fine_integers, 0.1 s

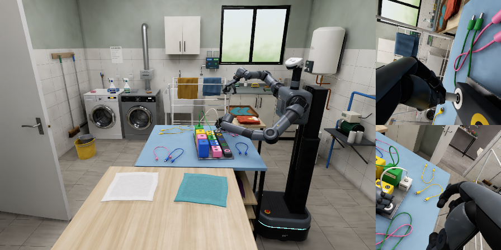R 518 -204 330, -4 15 -99, 100 2 -3, 31, tips 17 14 110, 27 79 111, 6 44 75, -13 40 67. L 608 -25 85, 55 -35 -76, 26 93 -25, 0, tips 16 -44 124, 24 -57 125, 6 -48 125, -13 -47 121. Base. Camera 680 1746 736, 10 -94 -34, -99 -11 0
51786,-20435,33008,-21097,-21438,-1214,3083,1694,1400,10952,2683,7856,11077,560,4408,7470,-1313,4046,6659,60839,-2547,8457,2209,24677,-4281,0,1601,-4367,12356,2433,-5655,12510,560,-4784,12482,-1260,-4738,12095,0,0,0

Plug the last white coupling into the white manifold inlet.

51586,-20441,32965,-21104,-21444,-1231,3081,1701,1464,10905,2686,7871,11082,560,4370,7457,-1346,4009,6585,61115,-2316,6366,2243,24815,-4126,0,1949,-6267,11505,2333,-4405,12009,560,-4134,12131,-1308,-4769,12097,1,0,5
